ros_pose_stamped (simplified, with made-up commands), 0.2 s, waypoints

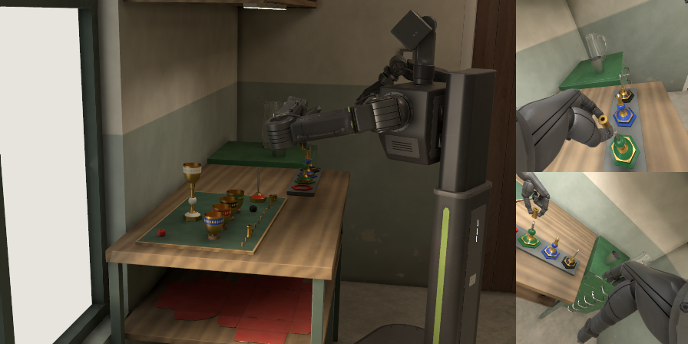R 441 -340 1029, 0 0 -100, 97 26 0, 81, tips 13 -10 103, 18 89 104, 3 90 105, -11 90 102, -24 88 86. L 525 -12 918, -17 -33 -93, -89 46 0, 3, tips 14 -29 104, 14 -50 105, 6 -37 53, -9 -36 47, -18 -35 43. Base. Camera -925 1950 1394, 63 -74 -23, -76 -65 1
right_pose: {position: {x: 0.4411, y: -0.3403, z: 1.0294}, orientation: {x: -0.609, y: -0.793, z: 0.000, w: 0.001}}
right_gripper: {position: 0.0806}
right_thumb: {thumb_x: 0.0126, thumb_y: -0.0104, thumb_z: 0.1033}
right_index: {index_x: 0.0177, index_y: 0.0890, index_z: 0.1043}
right_middle: {middle_x: 0.0033, middle_y: 0.0896, middle_z: 0.1053}
right_ring: {ring_x: -0.0105, ring_y: 0.0899, ring_z: 0.1022}
right_little: {little_x: -0.0237, little_y: 0.0878, little_z: 0.0858}
left_pose: {position: {x: 0.5250, y: -0.0118, z: 0.9184}, orientation: {x: 0.508, y: -0.840, z: 0.099, w: 0.161}}
left_gripper: {position: 0.0026}
left_thumb: {thumb_x: 0.0140, thumb_y: -0.0287, thumb_z: 0.1039}
left_index: {index_x: 0.0138, index_y: -0.0504, index_z: 0.1048}
left_middle: {middle_x: 0.0056, middle_y: -0.0374, middle_z: 0.0531}
left_ring: {ring_x: -0.0085, ring_y: -0.0364, ring_z: 0.0471}
left_little: {little_x: -0.0182, little_y: -0.0347, little_z: 0.0427}
base: {forward: 0.0000, left: 0.0000, turn_left: 0.000}

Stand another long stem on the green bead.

right_pose: {position: {x: 0.4412, y: -0.3395, z: 1.0297}, orientation: {x: -0.612, y: -0.791, z: 0.001, w: 0.002}}
right_thumb: {thumb_x: 0.0125, thumb_y: -0.0103, thumb_z: 0.1033}
left_pose: {position: {x: 0.5233, y: -0.0159, z: 0.9164}, orientation: {x: 0.509, y: -0.840, z: 0.097, w: 0.161}}
left_gripper: {position: 0.0000}
left_thumb: {thumb_x: 0.0155, thumb_y: -0.0386, thumb_z: 0.1007}
left_index: {index_x: 0.0152, index_y: -0.0405, index_z: 0.1015}
left_middle: {middle_x: 0.0056, middle_y: -0.0375, middle_z: 0.0531}
left_ring: {ring_x: -0.0086, ring_y: -0.0366, ring_z: 0.0469}
left_little: {little_x: -0.0177, little_y: -0.0343, little_z: 0.0430}
base: {forward: 0.0001, left: 0.0002, turn_left: 0.000}
